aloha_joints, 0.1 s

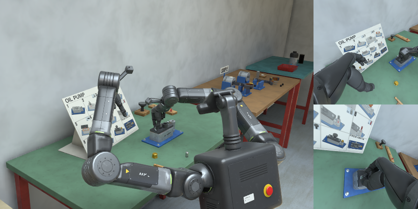R joints 141 6 -94 81 84 -89 82, 595 54 86, -1 1 -100, 99 -14 -1, 1, tips 15 34 124, 16 57 125, 7 44 65, -10 41 58, -21 41 52. L joints 3 109 69 97 115 -89 52, 457 331 260, 8 -50 -87, -99 -17 1, 70, tips 15 -4 125, 24 -89 126, 6 -89 126, -10 -40 66, -22 -39 60. Torso joints 79. Base. Camera -636 844 714, 80 -51 -33, -52 -85 5
[0.054, 1.904, 1.207, 1.686, 2.014, -1.547, 0.905, 0.73, 0.015, -0.004, 0.125, 0.024, -0.089, 0.126, 0.006, -0.089, 0.126, -0.010, -0.040, 0.066, -0.022, -0.039, 0.060, 2.455, 0.099, -1.646, 1.406, 1.462, -1.545, 1.434, 0.02, 0.015, 0.034, 0.124, 0.016, 0.057, 0.125, 0.007, 0.044, 0.065, -0.010, 0.041, 0.058, -0.021, 0.041, 0.052, 0.079, 0.000, 0.000, 0.000]

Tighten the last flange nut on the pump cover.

[0.051, 1.903, 1.205, 1.688, 2.013, -1.544, 0.906, 0.73, 0.015, -0.004, 0.125, 0.024, -0.089, 0.126, 0.006, -0.089, 0.126, -0.010, -0.041, 0.066, -0.021, -0.039, 0.059, 2.470, -0.023, -1.684, 1.267, 1.491, -1.728, 1.692, 0.00, 0.017, 0.045, 0.121, 0.018, 0.045, 0.121, 0.007, 0.044, 0.064, -0.011, 0.042, 0.057, -0.021, 0.041, 0.051, 0.079, 0.000, 0.000, 0.000]
